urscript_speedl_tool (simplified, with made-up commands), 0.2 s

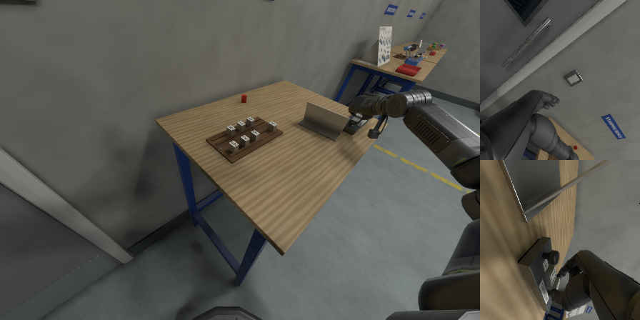R 521 307 612, 58 62 53, -69 1 73, 10, tips 16 27 124, 16 61 126, 6 45 63, -10 43 56, -22 42 51. L -251 1 127, 46 5 89, 87 -25 -44, 96, tips 15 12 123, 21 -106 124, 4 -106 125, -13 -107 122, -28 -104 102. Base. Camera 350, 7 71 70, 100 -10 0

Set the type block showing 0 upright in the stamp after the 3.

right: speedl(in_tool([0.017, 0.003, -0.001, 0.00, 0.00, 0.00]), a=5)
right: rq_move(255)
right: set_thumb([0.000, 0.000, 0.000])
right: set_index([0.000, 0.000, 0.000])
right: set_middle([0.000, 0.000, 0.000])
right: set_ring([0.000, 0.000, 0.000])
right: set_little([0.000, 0.000, 0.000])
left: speedl(in_tool([0.000, 0.000, 0.000, 0.00, 0.00, 0.00]), a=5)
left: rq_move(0)
left: set_thumb([0.000, 0.000, 0.000])
left: set_index([0.000, 0.000, 0.000])
left: set_middle([0.000, 0.000, 0.000])
left: set_ring([0.000, 0.000, 0.000])
left: set_little([0.000, 0.000, 0.000])
set_base([0.000, 0.000, 0.00])
